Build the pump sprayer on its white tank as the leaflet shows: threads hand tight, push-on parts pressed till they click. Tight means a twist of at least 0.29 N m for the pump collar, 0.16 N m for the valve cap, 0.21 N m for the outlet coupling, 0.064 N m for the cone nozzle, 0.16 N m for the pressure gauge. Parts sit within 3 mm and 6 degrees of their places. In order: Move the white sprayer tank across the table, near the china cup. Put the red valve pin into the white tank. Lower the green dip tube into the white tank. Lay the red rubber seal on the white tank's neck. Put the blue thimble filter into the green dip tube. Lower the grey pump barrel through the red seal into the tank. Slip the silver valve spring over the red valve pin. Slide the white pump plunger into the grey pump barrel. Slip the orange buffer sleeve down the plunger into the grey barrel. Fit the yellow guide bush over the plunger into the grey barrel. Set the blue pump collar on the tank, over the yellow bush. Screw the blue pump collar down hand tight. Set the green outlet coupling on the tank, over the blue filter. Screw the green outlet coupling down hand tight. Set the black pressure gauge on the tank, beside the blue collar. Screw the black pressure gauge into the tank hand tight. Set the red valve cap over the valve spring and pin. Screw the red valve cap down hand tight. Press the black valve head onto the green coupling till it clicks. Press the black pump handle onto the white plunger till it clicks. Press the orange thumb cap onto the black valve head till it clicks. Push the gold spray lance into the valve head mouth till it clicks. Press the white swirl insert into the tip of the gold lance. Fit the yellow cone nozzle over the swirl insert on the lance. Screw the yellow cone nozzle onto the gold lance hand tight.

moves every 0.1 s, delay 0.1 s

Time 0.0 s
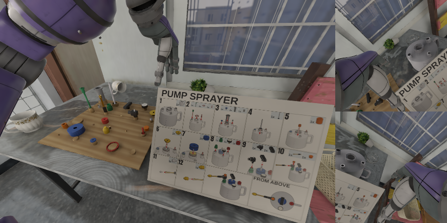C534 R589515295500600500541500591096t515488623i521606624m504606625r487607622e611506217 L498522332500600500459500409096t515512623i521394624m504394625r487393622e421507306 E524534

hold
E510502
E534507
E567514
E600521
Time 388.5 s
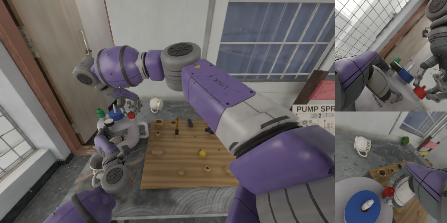C531 R456566359500600500585500553024t515528624i524567625m506567624r490542557e507511325 L445576341508512599597521489041t517492625i515415625m506456574r490460566e430582227 E452531

Li499503501
hold
Rt502512497i499494498m500495499r500501499 Li499503500
Rt500504499i500498499m500498499r500501500
R500501500500501500500t500499500i500501500m500501500r500499500
R500500500500500500500t500499500i500501500m500501500r500499501
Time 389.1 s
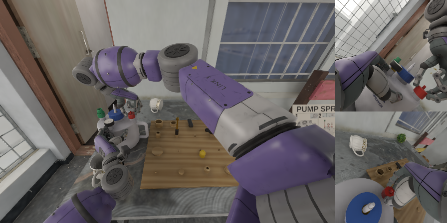C531 R456566359500600500586500551025t515527624i524567625m506567625r490543556e506511324 L445576341508513599597521489041t518492625i516415626m506456574r490460566e430582227 E452531

R500500500t500499500i500502500m500502500
Rt500498500i500502500m500502500 Lt500498499i498502499
R500501501500497500500t500495500i500505500m500505500r500500501
R500501501500483500500t500495500i499504500m500503500r500499505
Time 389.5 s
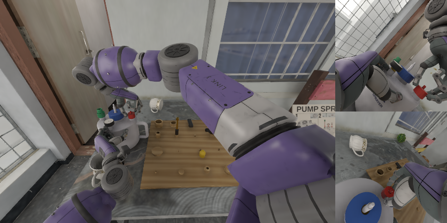C531 R457566359500600500586500551030t515525624i525570625m506570625r490542557e506511324 L445576341508513599597521489041t518491624i516414625m506456574r490460566e430582227 E452531

R500500501500466500500m500502500r500499505 Li497503500
R500499500500454500500m500501501r500499506e539491510
R500500500500448500500r500499505 Lt499499500
R500500500499447500500
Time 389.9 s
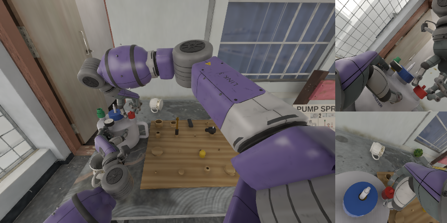C531 R457566359500600500546500589038t515521624i524573625m506573625r490541563e522508329 L445576341508513599597521489041t518491624i515414625m506456574r490460566e430582227 E452531

R500500501499446500500
R500500501500447501500m501500500 Lt500498501
R500500500500447501500
R500500501499452501500
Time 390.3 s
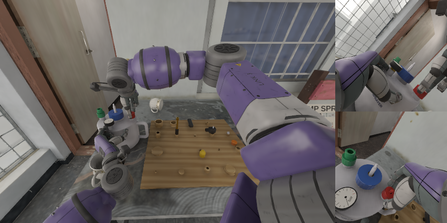C531 R457566359501600500476500597038t515520624i524573625m506573626r490540566e538512331 L445575341508513599597521489041t517492624i515415625m506456574r490460566e430582227 E452531

R499500501499458501500
R499500502500475501500
hold
Lt500499500
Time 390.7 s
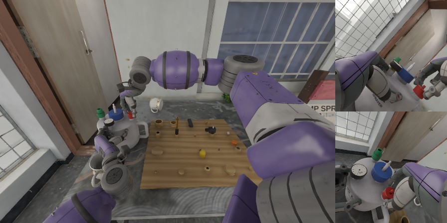C531 R456565359500600501426500567038t515520624i524573625m507573625r490540566e549517331 L445575341508513599597521489041t517491625i515414625m506456574r490460566e429582227 E452531

R500501501
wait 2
Rt500505500i500496500m500495500
hold
Ri500496500m500494500
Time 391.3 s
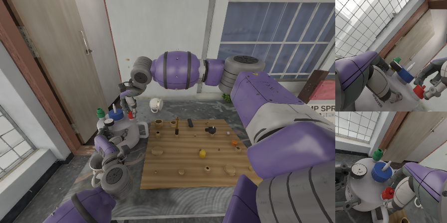C531 R456565359500600500425500567036t515521624i524573625m507572626r490540566e550517331 L445575341508513599597521489041t517491624i515415625m506456574r490460566e430582227 E452531

Rt500504500i500496500m500496500
Rt500499500i500496500
R500501500500503500500t500503499i500499500m499498499 Lt500499500
R500501500500518500500t501510498i500498499m499495498r500500498e491493500
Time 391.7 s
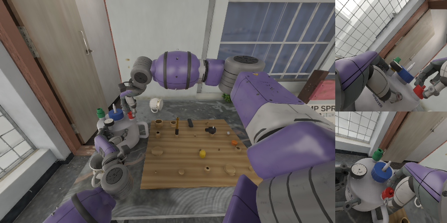C531 R456565359500600500427500568028t515524624i524567625m507567626r490540566e550517331 L445575341508513599597521489041t517491624i515415625m506456574r490460566e430582227 E452531

R500501500499535500500t501515497i499496499m499493497r500500497
R499500500500545500500i499495498m500493497e469487500
R499500500500552499500t502514496i499493498m500492497r500500497 Lt500500499
R499500500500554499500r500500497e452487496
